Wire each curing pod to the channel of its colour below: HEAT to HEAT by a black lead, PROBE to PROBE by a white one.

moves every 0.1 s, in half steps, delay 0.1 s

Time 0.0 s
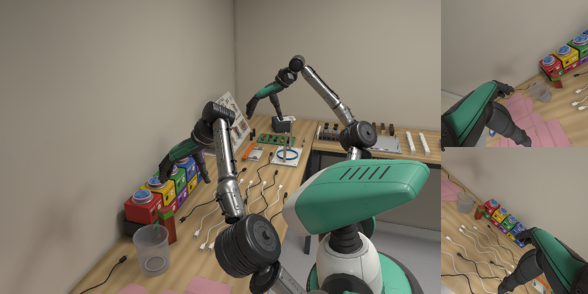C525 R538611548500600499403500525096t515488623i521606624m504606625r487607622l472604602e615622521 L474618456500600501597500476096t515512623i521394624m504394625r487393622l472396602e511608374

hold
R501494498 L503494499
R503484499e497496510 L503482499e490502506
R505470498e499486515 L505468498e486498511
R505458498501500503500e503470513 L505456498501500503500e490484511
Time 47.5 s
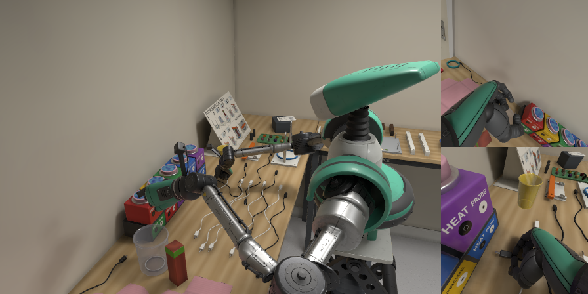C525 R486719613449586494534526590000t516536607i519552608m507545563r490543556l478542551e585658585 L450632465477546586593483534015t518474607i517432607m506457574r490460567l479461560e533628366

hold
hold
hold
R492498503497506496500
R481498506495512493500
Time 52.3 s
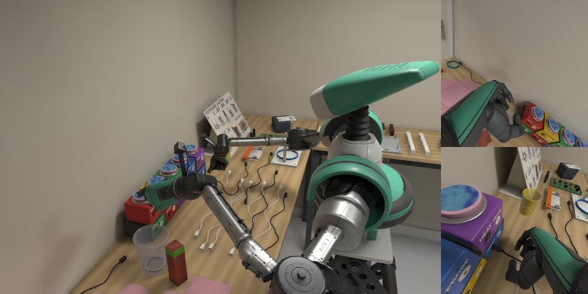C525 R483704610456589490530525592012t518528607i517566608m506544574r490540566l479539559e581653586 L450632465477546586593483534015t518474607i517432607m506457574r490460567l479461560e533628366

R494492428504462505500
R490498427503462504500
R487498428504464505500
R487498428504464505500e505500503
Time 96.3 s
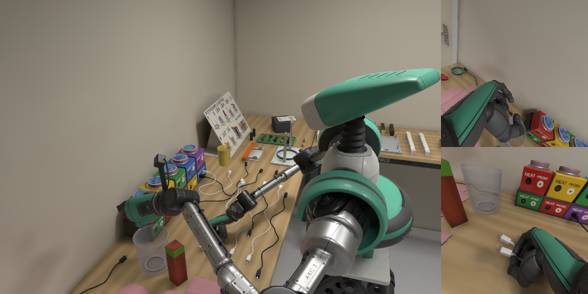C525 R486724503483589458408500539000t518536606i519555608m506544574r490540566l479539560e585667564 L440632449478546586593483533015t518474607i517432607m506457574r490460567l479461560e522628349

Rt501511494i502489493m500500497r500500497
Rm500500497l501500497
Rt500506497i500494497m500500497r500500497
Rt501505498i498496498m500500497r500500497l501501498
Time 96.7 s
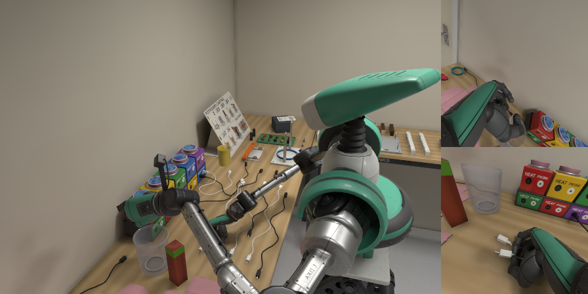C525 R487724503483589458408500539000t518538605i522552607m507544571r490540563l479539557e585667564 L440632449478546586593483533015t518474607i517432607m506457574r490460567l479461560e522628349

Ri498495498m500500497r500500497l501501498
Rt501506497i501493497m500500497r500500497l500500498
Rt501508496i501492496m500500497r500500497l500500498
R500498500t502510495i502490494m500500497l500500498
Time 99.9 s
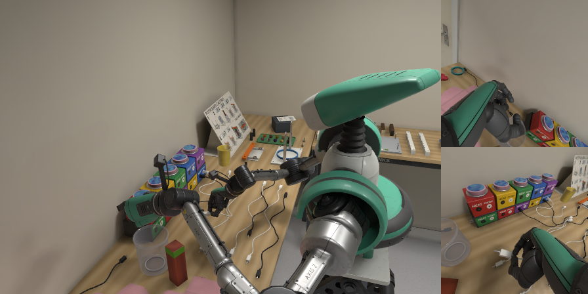C525 R487688503462588471468517593000t516537607i519552608m507545563r490543556l478542551e569671550 L440632449478546586593483533015t518474607i517432607m506457574r490460567l479461560e522628349

hold
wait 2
R486506511
R468516519500502500500
R454522528494514499500
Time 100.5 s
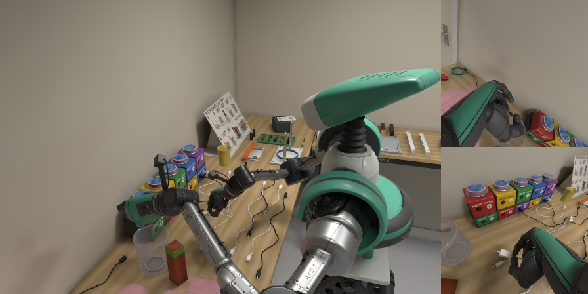C525 R485689504462588471468517593000t516537607i519552608m507545563r490543556l478542551e569671550 L440632449478546586593483533015t518474607i517432607m506457574r490460567l479461560e522628349

R449526534488526501500t502508496i501493496
R447530534487532503500t502510495i502492495e481500479
R448532532487534503500t502511494i502490494
R448534532487534500500t503512493
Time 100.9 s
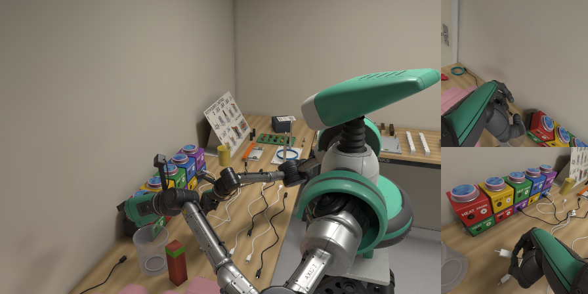C525 R474695510457586472483523596000t516537607i519552608m507545563r490543556l478542551e566671546 L440632449478546586593483533015t518474607i517432607m506457574r490460567l479461560e522628349

R451540531487534500500t503514493i503488493
R452544527487534503500t503515492i502487492
R454546524487534503500
R458550521488532501500t503515491
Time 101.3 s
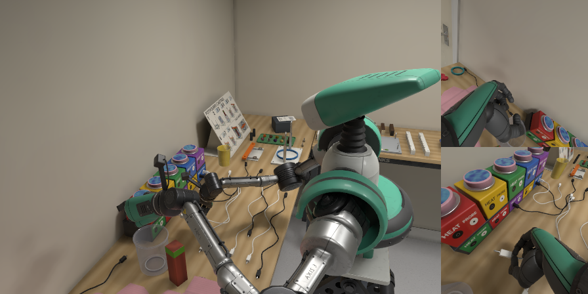C525 R463704517451583475507533594000t516538607i519552608m507545563r490543556l478542551e560672539 L440632449478546586593483533015t518474607i517432607m506457574r490460567l479461560e522628349

R461554518488532501500
R468554515490526502500t503513492i502489492
R474546511493518501500t502510495i501491495m500500501r500500501
R483534507t502507497i501494497m500500502r500499502l501499501
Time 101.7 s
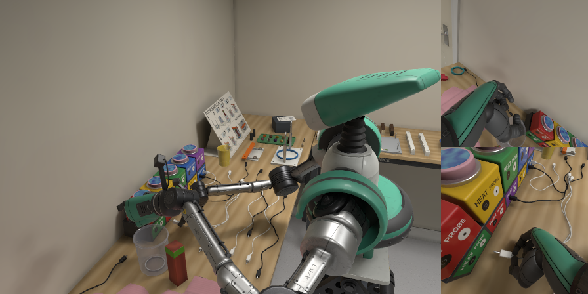C525 R454715521445581479528541587000t516538607i520551608m507545563r490543556l478542551e555670531 L440632449478546586593483533015t518474607i517432607m506457574r490460567l479461560e522628349

R489522503t502506497i501496497m500499504r500499503l501499503
R495510502m500499504r500499503
R499502502i500495497m500499503r500499503l500499502
Rm500500501r500500501
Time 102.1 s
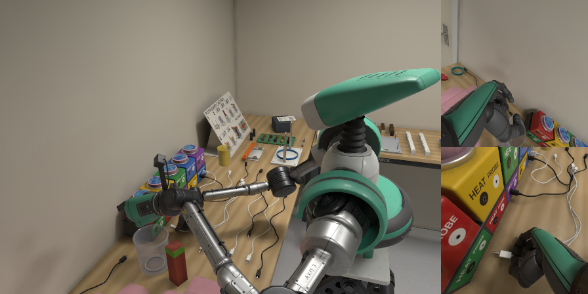C525 R452721522445581480531542585000t516537607i520552608m507544566r490542559l479541554e553669528 L440632449478546586593483533015t518474607i517432607m506457574r490460567l479461560e522628349

Rt502507496i500494496m500500499r500500499l500500499
Rt502508496i501493496m500501498r500501498
Rm500500497r500501497l500501498
hold
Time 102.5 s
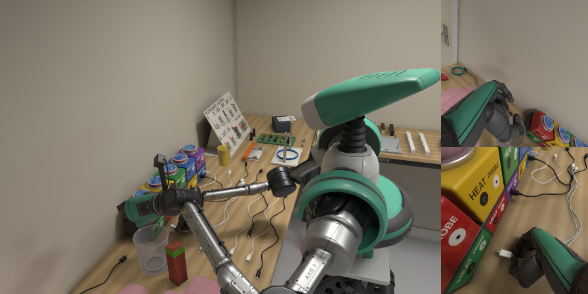C525 R452721522445581480531542585000t516537607i519552608m507544566r490542559l478540553e553669528 L440632449478546586593483533015t518474607i517432607m506457574r490460567l479461560e522628349

Rm500501498r499501498l500501498
R497498501500502500500
R489496503496508498500
R481492502494512495500
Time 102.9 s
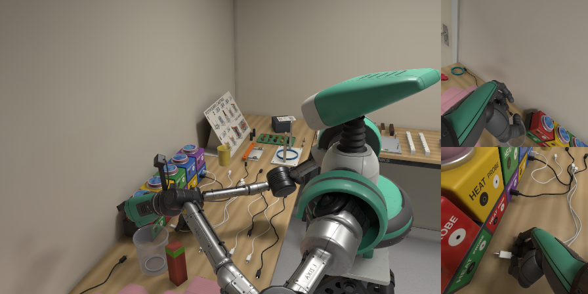C525 R451721522444581481531542585000t516537607i521552608m507545564r490543556l478542551e552669528 L440632449478546586593483533015t518474607i517432607m506457574r490460567l479461560e522628349

R479492501495512493500e463460484
R481492502495512493500e466460487
R489494503t502509495i499492495m500500499e479476492
Rt502508496i499493496
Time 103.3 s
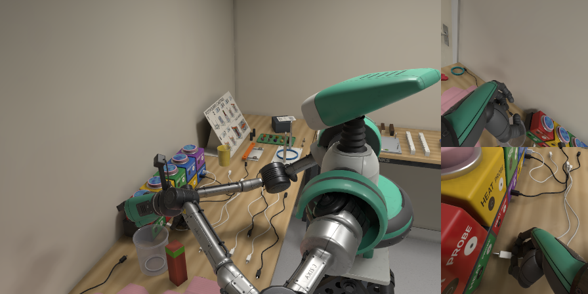C525 R447719523446583482541544580000t516537607i521552608m507545563r489543556l478542551e546662524 L440632449478546586593483533015t518474607i517432607m506457574r490460567l479461560e522628349

hold
hold
hold
hold
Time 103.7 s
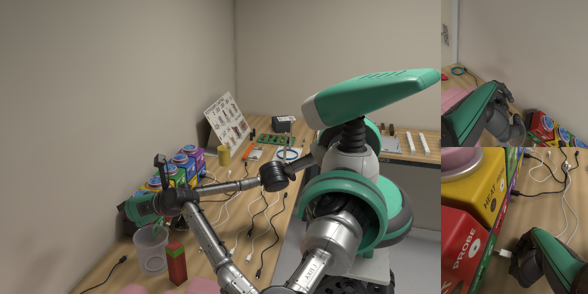C525 R447719523447583482542544580000t516537607i519552608m507545562r489543556l478542551e545661524 L440632449478546586593483533015t518474607i517432607m506457574r490460567l479461560e522628349

R500500500
R500500500
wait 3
R496500500
R491502500
R490500502e487482498
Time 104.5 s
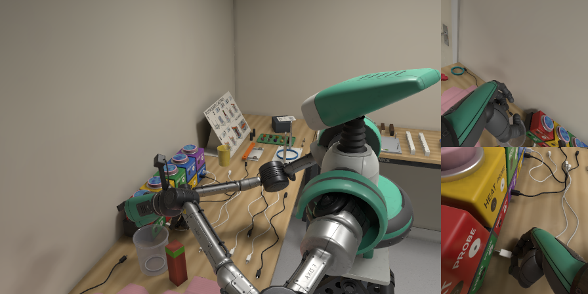C525 R446719523447583482542544580000t516537607i519552608m507545562r489543556l478542551e544660523 L440632449478546586593483533015t518474607i517432607m506457574r490460567l479461560e522628349

R489498503e487480503
Re490484502
R496498503
R496492503t503510495i502492495
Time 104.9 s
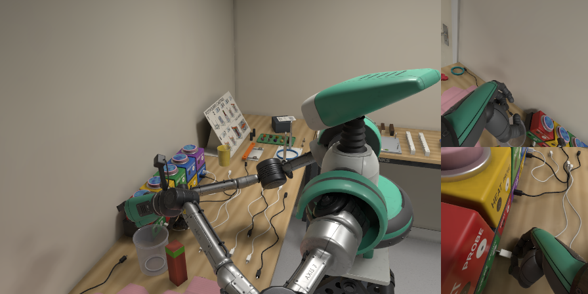C525 R445720523447583482542544580000t516537607i519552608m507545562r489543556l478542551e542657523 L440632449478546586593483533015t518474607i517432607m506457574r490460567l479461560e522628349

R496488503t503511494i502491494e495492509
R494486504t503512493i502489493e495488511
R493486505t503514492i502488492e494488508
R493490505t504515491i503487491e494488504
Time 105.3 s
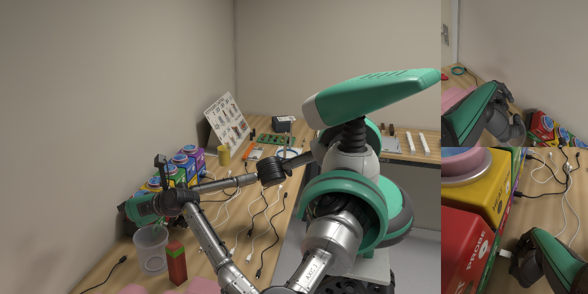C525 R444718523447583482542544580000t516537607i519552608m507545562r489543556l478542551e542656524 L440632449478546586593483533015t518474607i517432607m506457574r490460567l479461560e522628349

R491494504i503486490e493488501
hold
hold
hold
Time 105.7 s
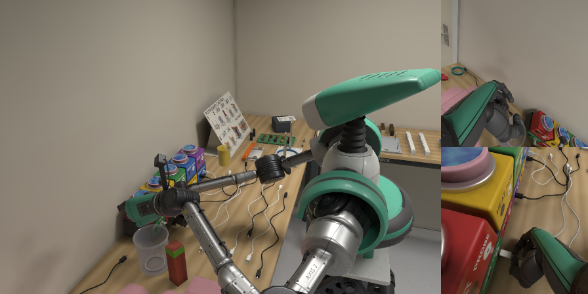C525 R444717524447583482542544579000t515537607i519552609m507545562r489543556l478542551e541654525 L440632449478546586593483533015t518474607i517432607m506457574r490460567l479461560e522628349

hold
R494496504
R488496505
R486496506
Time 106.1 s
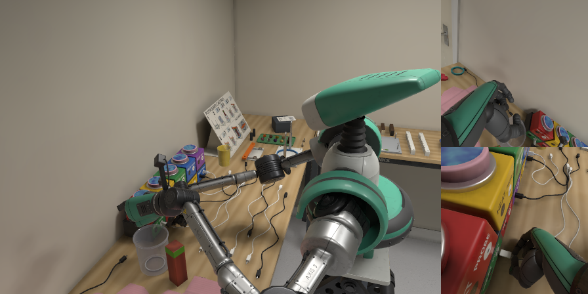C525 R443717524447583482542544579000t515537607i519552609m507545562r489543556l478542551e541654525 L440632449478546586593483533015t518474607i517432607m506457574r490460567l479461560e522628349

R483494507e486474488
R479494505e483470485
R478494509
hold
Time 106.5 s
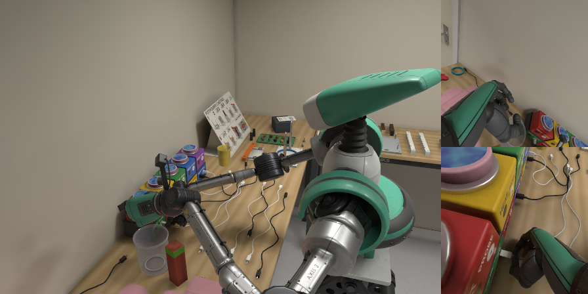C525 R442717525447583482542544579000t514538607i519553608m507545562r489543556l478542551e539650523 L441632449478546586593483533015t518474607i517432607m506457574r490460567l479461560e522628349

hold
hold
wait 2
R499496502
R510498498i503486491e515516537
